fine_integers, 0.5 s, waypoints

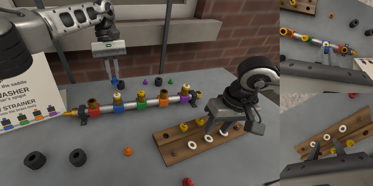R 330 -269 898, 0 0 -100, 2 100 0, 45. L 517 60 996, -37 -8 -93, -20 98 0, 15. Base. Camera 124 -7 1246, 76 -6 -65, -8 -100 0
32985,-26883,89842,367,31388,38,4461,51688,6028,99613,2843,-27437,547,1469,0,0,0

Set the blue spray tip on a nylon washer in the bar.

32961,-26774,86781,372,31396,32,4461,49977,5598,95887,2823,-27442,546,983,-16,-1,1
